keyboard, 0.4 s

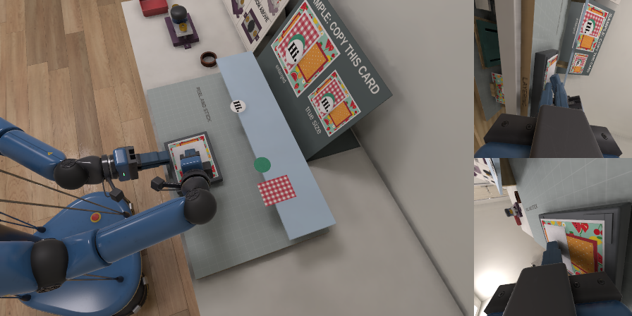R -108 715 361, -20 53 82, 13 85 -51, 0. L -176 707 344, 92 22 32, 21 -98 7, 8. Base. Camera 1630, 3 90 44, 100 -3 0

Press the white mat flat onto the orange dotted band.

R> r7 L> d1 r3 w2 e2 x8
